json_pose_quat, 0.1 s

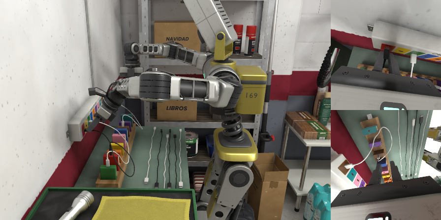R 448 -179 267, -1 17 -98, -100 -4 0, 25. L 554 166 226, 64 2 -77, 4 -100 0, 15. Base. Camera 197 1208 703, 6 -93 -35, -100 -6 0
{"right": {"position": [0.448, -0.179, 0.267], "rotation": [0.061, -0.720, 0.689, 0.063], "gripper": 0.025}, "left": {"position": [0.554, 0.166, 0.226], "rotation": [0.005, -0.939, -0.020, -0.342], "gripper": 0.015}, "base": [0.000, 0.000, 0.000]}

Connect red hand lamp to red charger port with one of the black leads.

{"right": {"position": [0.449, -0.179, 0.267]}, "left": {"position": [0.569, 0.167, 0.225], "rotation": [0.006, -0.936, -0.020, -0.351], "gripper": 0.000}}
